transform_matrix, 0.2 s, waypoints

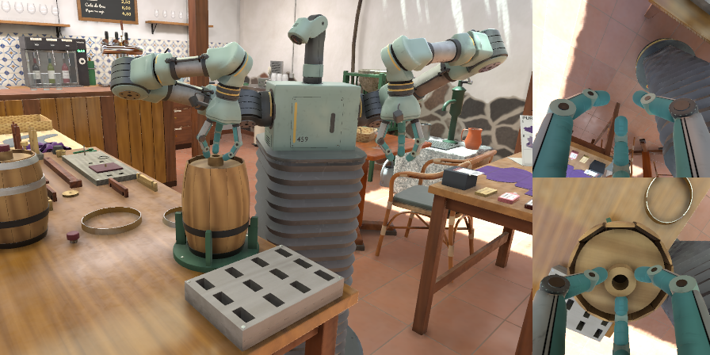R 265 -319 289, -12 -17 -98, -52 85 -9, 39, tips 0 -28 146, 24 13 146, -23 14 146. L 390 136 312, -1 14 -99, 0 -99 -14, 33, tips 0 25 147, 21 -12 147, -21 -12 147. Base. Camera 1303 -364 545, -94 16 -30, 16 99 3
right matrix: -0.844 -0.523 -0.116 0.265 -0.502 0.848 -0.173 -0.319 0.188 -0.088 -0.978 0.289; gripper: 0.039; thumb: 0.000 -0.028 0.146; index: 0.024 0.013 0.146; middle: -0.023 0.014 0.146
left matrix: 1.000 -0.004 -0.007 0.390 -0.003 -0.990 0.138 0.136 -0.007 -0.138 -0.990 0.312; gripper: 0.033; thumb: 0.000 0.025 0.147; index: 0.021 -0.012 0.147; middle: -0.021 -0.012 0.147
base: 0.000 0.000 0.000

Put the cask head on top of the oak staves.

right matrix: -0.844 -0.524 -0.117 0.265 -0.502 0.847 -0.174 -0.320 0.190 -0.088 -0.978 0.310; gripper: 0.051; thumb: 0.000 -0.035 0.146; index: 0.030 0.017 0.147; middle: -0.029 0.017 0.146
left gripper: 0.034; index: 0.021 -0.013 0.146; middle: -0.022 -0.013 0.147
